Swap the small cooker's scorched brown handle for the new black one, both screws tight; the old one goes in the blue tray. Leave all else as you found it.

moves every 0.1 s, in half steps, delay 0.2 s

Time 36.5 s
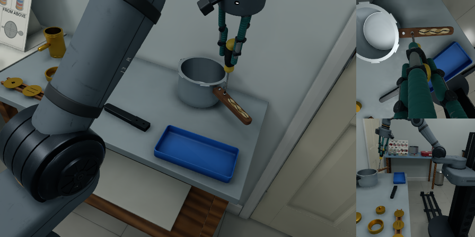C544 R547584400513597520596492474032e499519341

R502504501483390476500
R503504499482388477500
R503504499482388477500
R502504501482388477500
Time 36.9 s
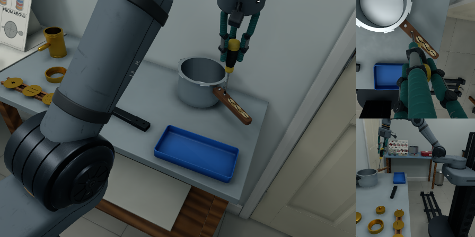C544 R547584400514597519581478554032e501519339

R499502502484396478500
R499502502490434488500
hold
hold
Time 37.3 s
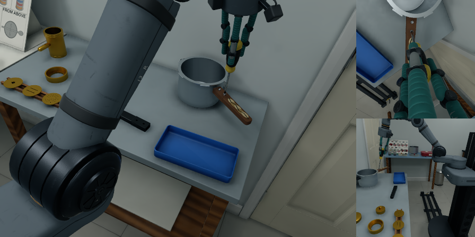C544 R548584400514597518512480597032e503520339

hold
R500496500
R500490500501508503500
R501488498506546510500
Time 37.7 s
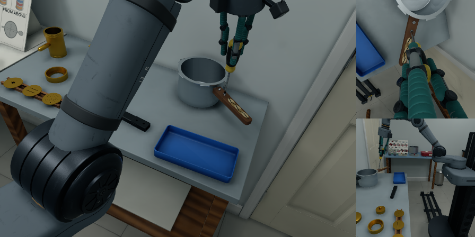C544 R548584400514597519501481598032e503520339

R500492500512588515500
R499498502515608519500
R499500502516612522500
R500498500516612522500
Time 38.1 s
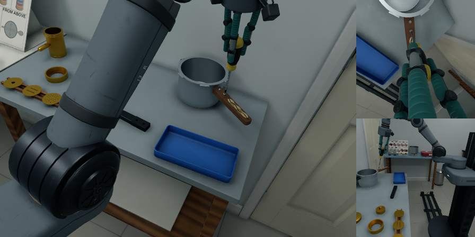C544 R548583400514597518544477587032e503520340

R500498500516612522500
R500500500516612522500
R500500500516612522500
R500500500514612521500
